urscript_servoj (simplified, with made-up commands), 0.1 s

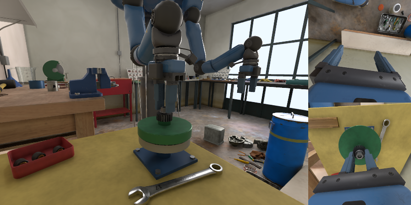R joints 12 27 79 0 -107 67, 582 -320 157, 0 0 -100, 98 19 0, 32. L joints 3 12 104 0 -115 -3, 493 237 163, 0 0 -100, 0 100 0, 94. Torso joints 834. Base. Camera 906 -532 248, -86 47 -20, 48 88 1
right: servoj([0.2041, 0.4741, 1.3839, -0.0041, -1.8614, 1.1741])
right: rq_move(168)
left: servoj([0.0521, 0.2055, 1.8073, -0.0002, -2.0104, -0.0520])
left: rq_move(0)
set_torso([0.834])
set_base([0.000, 0.000, 0.0000])

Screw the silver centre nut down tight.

right: servoj([0.2037, 0.4727, 1.3855, -0.0052, -1.8595, 0.7206])
